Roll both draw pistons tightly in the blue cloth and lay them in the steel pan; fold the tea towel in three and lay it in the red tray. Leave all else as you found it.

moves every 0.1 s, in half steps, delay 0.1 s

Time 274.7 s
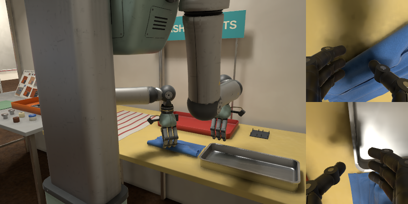C514 R573597482500600500446500416037t500472645i523526646m500526646r477526646e535540404 L513608490500600500470500595038t500528645i523474647m500473646r477473647e434544449

L520500530r500501500
L520500532
L518500531
L515500526
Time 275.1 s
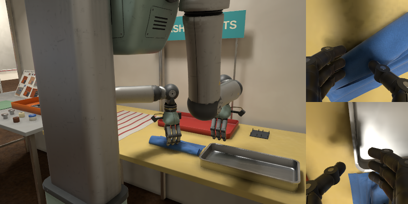C514 R573597482500600500446500416037t500472645i523526646m500526646r477526646e535540404 L518608498500600500470500595037t500528645i523474647m500473646r477474646e441543454

L512500520
L507500511
hold
hold
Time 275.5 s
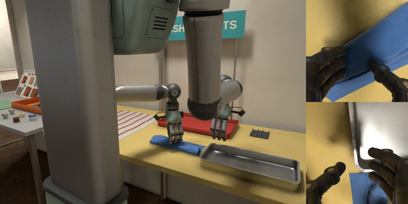C514 R573597482500600500446500416037t500472645i523526646m500526646r477526646e535540404 L521608501500600500470500595038t500528645i523474647m500473646r477474646e444542456

L500500506r500499501
L505500512
L510500519
L513500522
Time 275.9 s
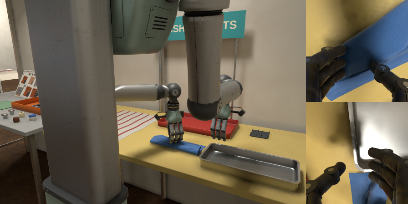C514 R573597482500600500446500416037t500472645i523526646m500526646r477526646e535540404 L522608503500600500470500595038t500528645i523474647m500473646r477473647e446542458

L516500527
L516502527
L518500528
L518500528
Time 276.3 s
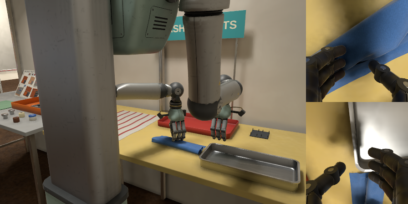C514 R573597482500600500446500416037t500472645i523526646m500526646r477526646e535540404 L525608508500600500470500595038t500528645i523474647m500473646r477473647e449540461

L518500531
L517502530m500500501r500501499
L516500527
L513498522
